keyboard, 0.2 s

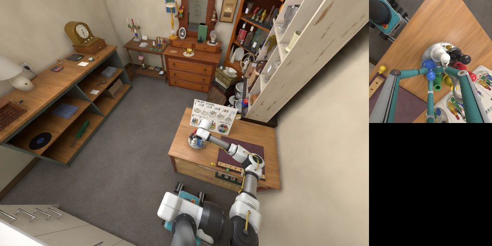R 142 1028 481, 0 100 7, 9 -7 99, 15, tips 0 -14 198, 12 7 198, -12 7 198. Base. Camera 1957, 0 84 55, 100 0 0

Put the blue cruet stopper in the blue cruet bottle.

> a1 f4 z20 thumb 0 1 -2 index 2 0 1 middle 0 1 1
